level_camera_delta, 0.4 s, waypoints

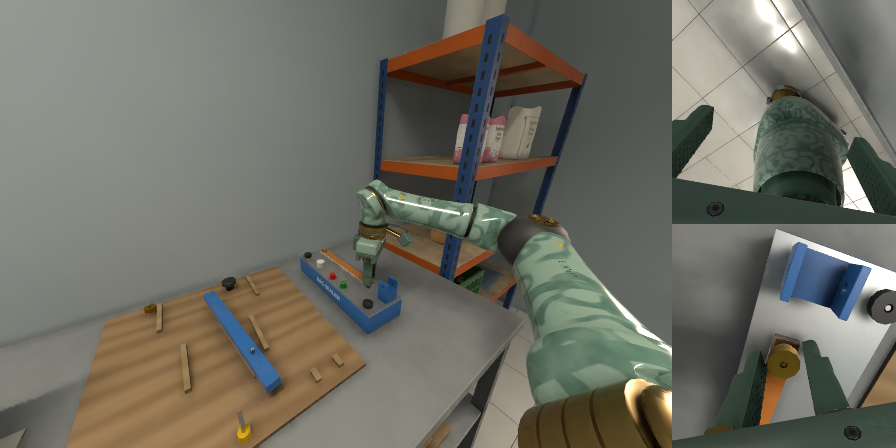R 88 337 507, -1 100 1, -40 0 -91, 31. L -367 357 -224, 6 100 -5, 25 3 97, 110. Base. Head -46 20. Camera 420, 0 35 94, 100 0 0

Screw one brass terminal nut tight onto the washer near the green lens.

R500499501501397499500 L500500500 B500500500
